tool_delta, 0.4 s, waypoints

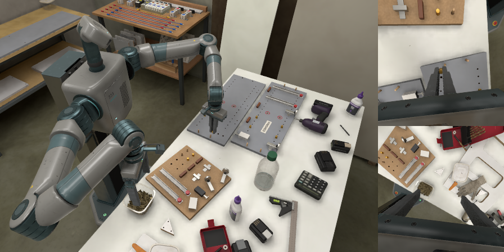R -180 807 508, 0 100 0, -13 0 -99, 122. L 114 1087 1035, 0 100 0, -80 0 60, 10. Base. Camera 1971, -1 71 70, 100 2 0

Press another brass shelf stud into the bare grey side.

R500500500 L386489509500500493490 B500500500
